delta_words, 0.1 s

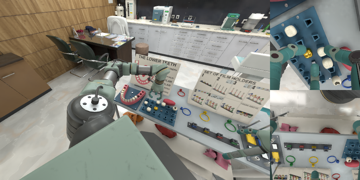R 404 391 59, 0 100 0, -58 0 82, 142, tips 0 -82 147, 71 41 147, -71 41 147. L 159 548 459, -1 100 1, 38 -1 93, 39, tips 0 27 146, 24 -13 147, -24 -14 147. Base. Head 54 46. Camera 646, 0 72 69, 100 0 0

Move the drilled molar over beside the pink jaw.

R right 0 tipaway 0 L right 83 near 40 cw 3 tipright 1 close 1t500500500i500500500m500500500 B500500500
